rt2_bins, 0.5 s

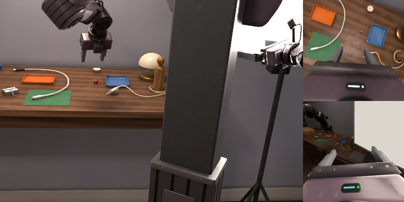R 290 -49 319, 54 83 -16, 84 -51 19, 110. L 345 567 157, 37 38 -85, 72 -70 0, 64. Base. Camera -941 -231 635, 85 35 -39, 41 -91 7

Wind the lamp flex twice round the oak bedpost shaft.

0 128 128 128 128 128 128 0 124 124 135 128 128 113 106 128 128 128
